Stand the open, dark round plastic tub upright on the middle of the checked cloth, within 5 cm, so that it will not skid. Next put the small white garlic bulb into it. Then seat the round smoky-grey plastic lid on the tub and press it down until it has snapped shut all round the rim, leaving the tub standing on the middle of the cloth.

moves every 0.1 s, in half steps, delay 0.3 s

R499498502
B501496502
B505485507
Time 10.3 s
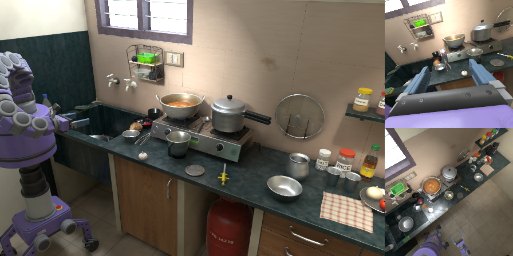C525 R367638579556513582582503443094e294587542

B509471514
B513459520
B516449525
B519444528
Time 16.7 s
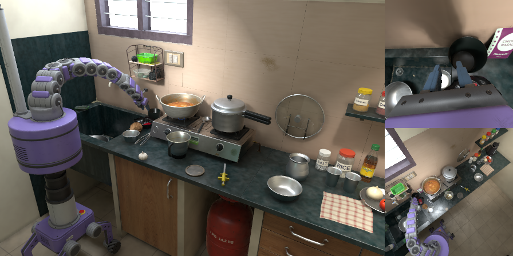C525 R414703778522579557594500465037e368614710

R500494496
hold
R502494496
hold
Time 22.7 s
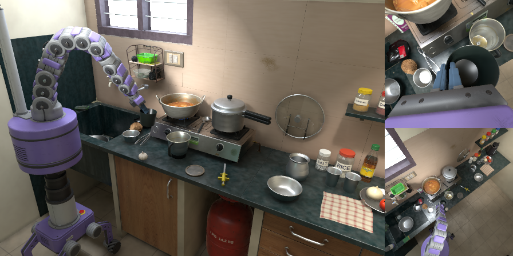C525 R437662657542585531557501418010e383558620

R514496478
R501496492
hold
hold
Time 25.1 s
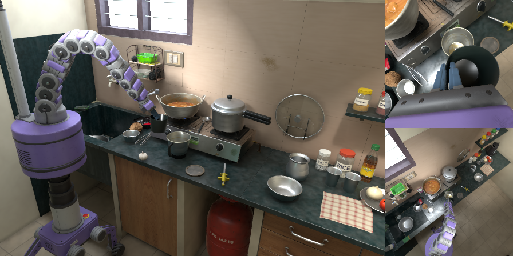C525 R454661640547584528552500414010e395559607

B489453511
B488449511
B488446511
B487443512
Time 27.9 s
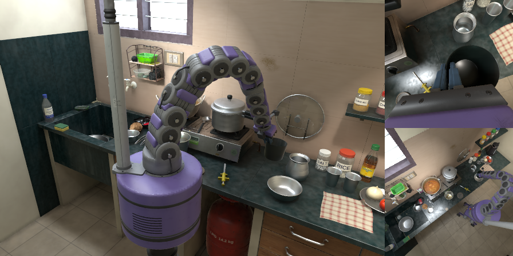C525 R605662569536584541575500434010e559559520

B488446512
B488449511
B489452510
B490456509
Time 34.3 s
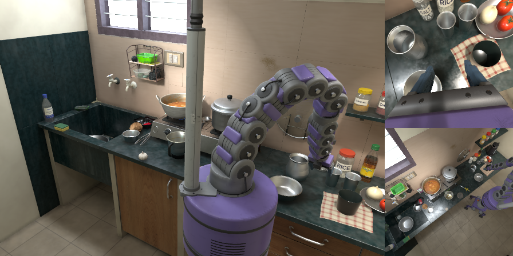C525 R653681545535585539576498435081e621572501

R393480574496476505500
R392488580497476503500
R389496577498474504500
R386498576498474504500
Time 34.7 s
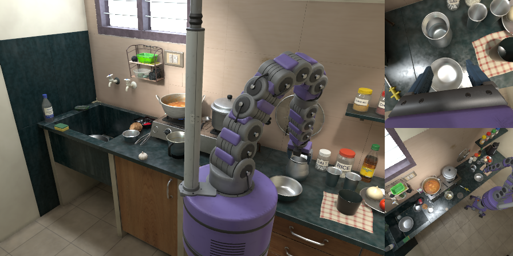C525 R633675557526588539584499445080e610564511

R385498571498474504500
R382498570499472502500
R380498562500474500500
R375496556502474501500
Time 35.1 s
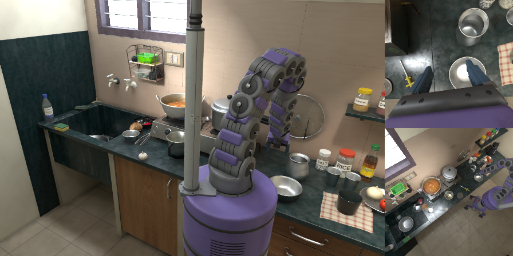C525 R607675576517589541593499464080e593562530

R373496549501474503500
R371496543501472503500
R370498536502472501500
R366498530502474501500
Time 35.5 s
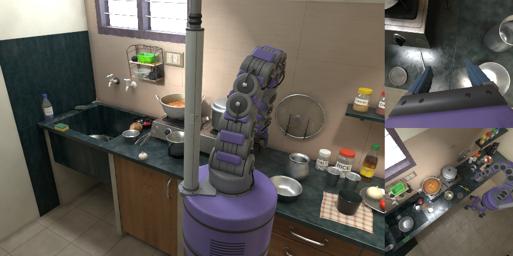C525 R581675588509590544598499482080e577562542

R364496525501474503500
R365496521501474503500
R367498518504474502500
R367498516506474502500
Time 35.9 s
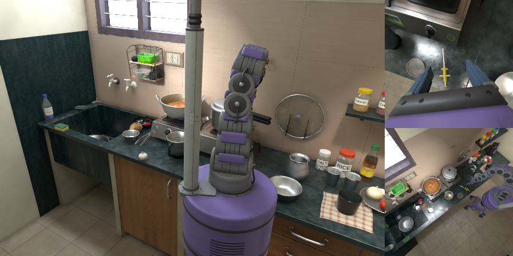C525 R553675596500590545600499501080e559562549

R367496518506476502500
R366496519506476502500
R367496522507478503500
R369496527509478504500
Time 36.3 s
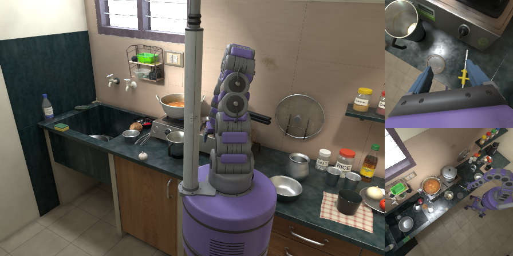C525 R525675600492589546598500519080e540562554

R370494534508480506500
R372494537507482505500
R374494540507484505500
R374496540507484505500
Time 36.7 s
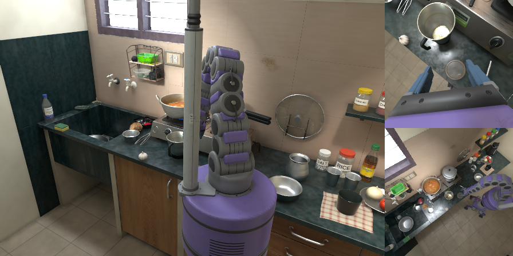C525 R497675606483586548594500534080e520565557

R377498546509484504500
R377506544509484504500
R380522543508486506500
R386536543508488506500
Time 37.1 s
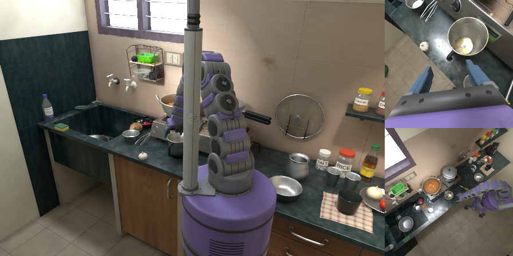C525 R470675615477584549590500544080e500570559

R399560538508492506500
R412576533508494506500
R431584525508496506500
R452584517
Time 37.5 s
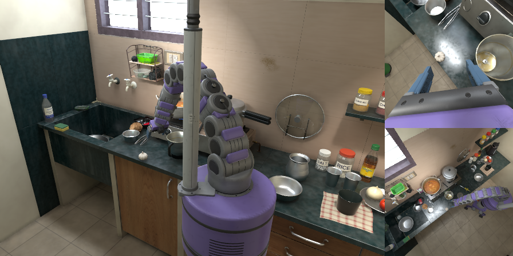C525 R445684624471582550586500551080e482584563

R471568512505500504500
R482548506
R490522502
hold
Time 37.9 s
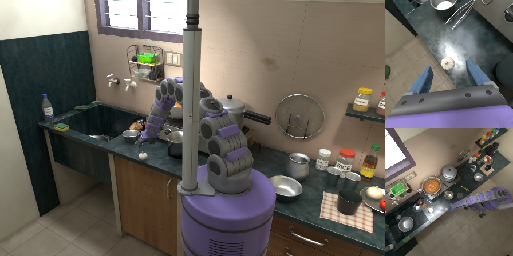C525 R434703629468580552585500552080e474603568

hold
hold
hold
hold
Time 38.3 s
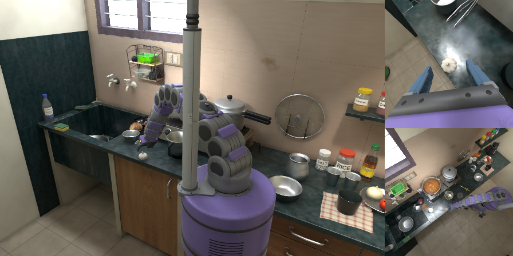C525 R433706630468579553585500552080e473607568

R498522499502500501497
R493544501502500501493
R490554504
R491544511502500501497
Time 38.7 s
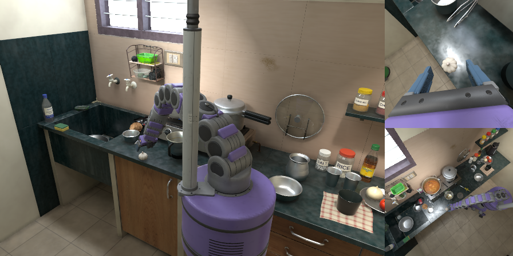C525 R432708630468578553585500552077e473609568

R491538511
R491534511
R489526515
R492520514
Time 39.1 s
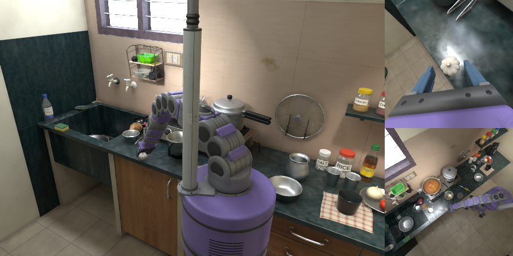C525 R430719632468579553585499552070e469621569

R498510506
R501498503499500502497
hold
R503496499500500500481
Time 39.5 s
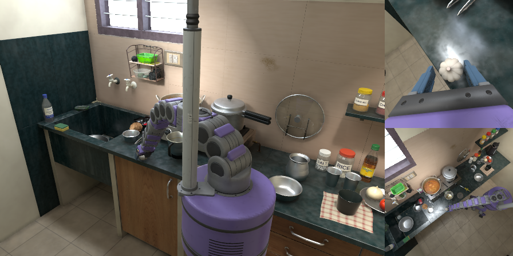C525 R428725634468578553585499552070e468628569

R501496498
R501496498
hold
hold
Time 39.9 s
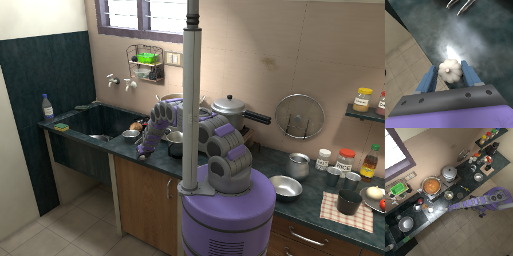C525 R428724635468579553585500552054e468628569

hold
hold
hold
hold
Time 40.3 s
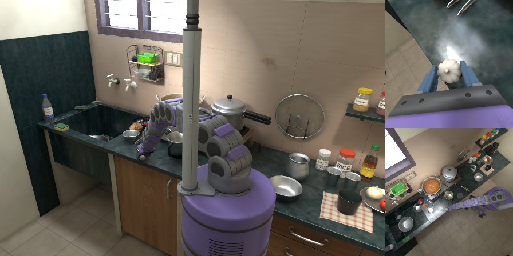C525 R428724635468579553585500552054e468628569

hold
R505498498
R508498497
R508498497
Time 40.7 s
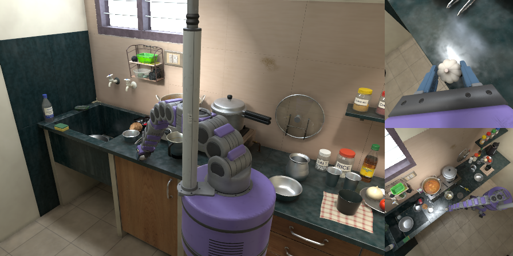C525 R427724635468579553585500552054e468628569

hold
hold
R506470492
R510442487
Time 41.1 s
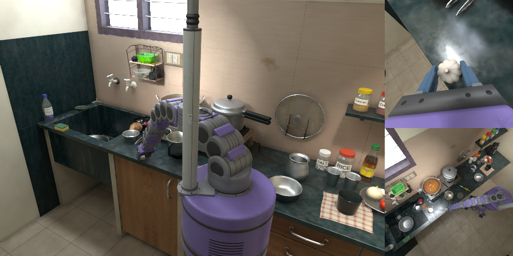C525 R428725635468579553585500552054e468627570

R511434485
R511446483
R513446486
R520442483
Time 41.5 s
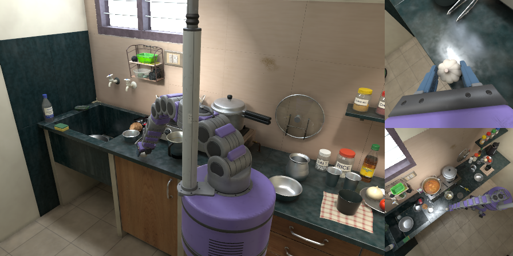C525 R429716633468579553585500552054e470618568

R533428479499502497500
R546412474497502497500
R586400465496502494500
R611384458494502493500
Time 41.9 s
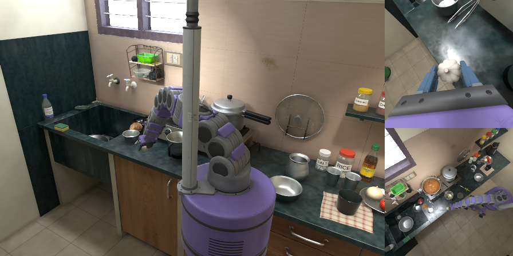C525 R431703630466578553585501552054e474606567

R608404459493504495500
R612426467493506495500
R620440462492508494500e578428474
R624456457490510493500e576442474
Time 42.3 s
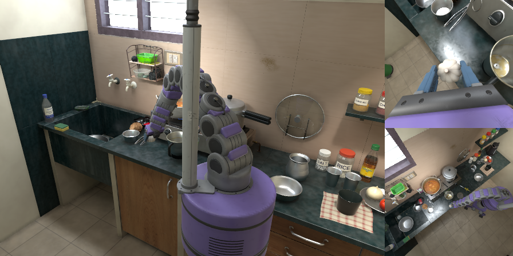C525 R448682621469580551586500552054e489581565

R628470454492512494500e580454475
R631480453492512494500e580462480
R634492450490514493500e577472482
R633498452489516495500e577478482
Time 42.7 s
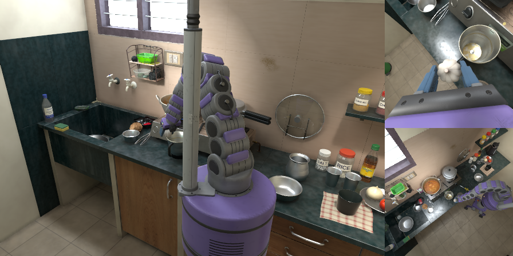C525 R474673613474583549589501546054e510568559

R635502453489516495500
R634500461492516494500
R636500466493518495500
R637500473493520497500
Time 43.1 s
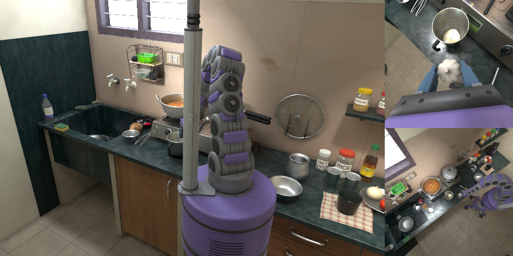C525 R502672603481587546593501537054e531563555

R640498483494522498500
R639498485496522498500
R637500484496522498500
R636498481494522498500
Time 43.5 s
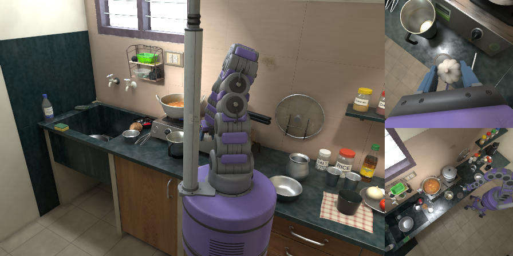C525 R530672598489589545597501523054e552561550

R636498475494522498500
R637498469496524498500
R635498463496524498500
R632498456496524498500
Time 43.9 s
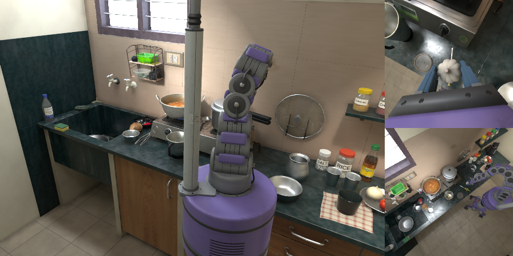C525 R559672594496590544600501508054e570561544

R628498448494524500500
R624498442494522500500
R620496436494522500500
R617496428494524500500
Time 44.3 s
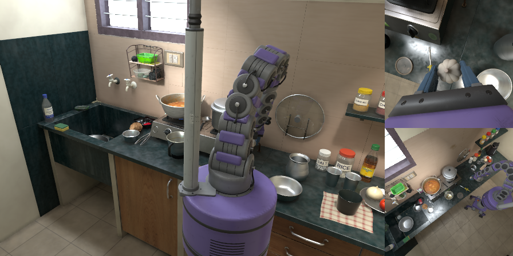C525 R587673585503591541600501491054e586560536

R615498423493524501500
R613500422491522501500
R610500418491522501500e554500460
R608500420493522501500e555504458
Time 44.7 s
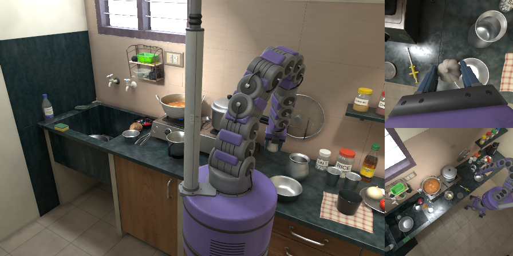C525 R613672571509593536597501474054e599559526

R610504418493520501500e556508465
R609512422490520502500e557516478
R610520429488518503500
R609530433486516507500
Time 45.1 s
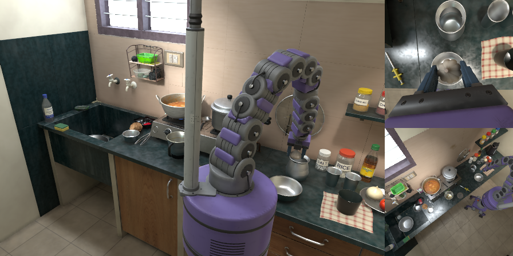C525 R634673556511594531592501461054e608559518

R611538438484514506500
R609544442484512506500
R605546447484512508500
R600548449484512508500
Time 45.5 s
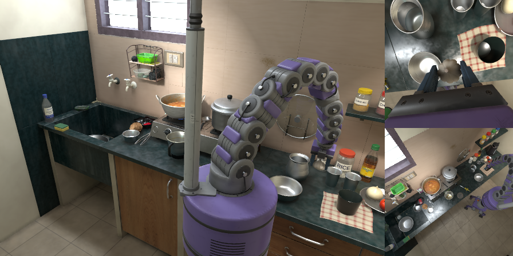C525 R661680540509598518586502449054e626568516

R593546455486510507500
R581538462489508506500
R557526472491506505500
R533516484495504502500
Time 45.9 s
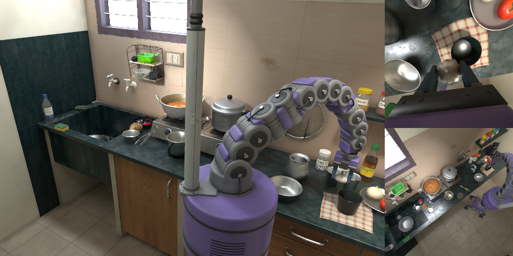C525 R683690530502600505582501442054e642584513

R512506492
hold
hold
hold
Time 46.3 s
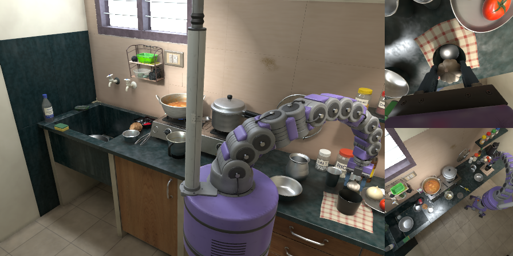C525 R692695526500600500580500440054e649593510

hold
hold
R496496500
hold
